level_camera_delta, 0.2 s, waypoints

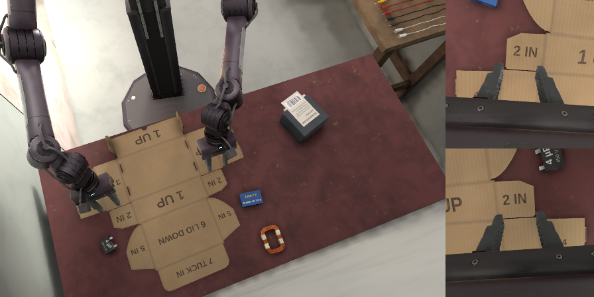R -309 1072 209, 23 94 -27, -92 12 -37, 44. L 19 1072 341, 4 94 -35, -92 -11 -38, 44. Base. Camera 1975, 3 94 35, 100 -3 0

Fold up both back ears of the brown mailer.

R502506478499500500500 L514506484500500500500 B500500500
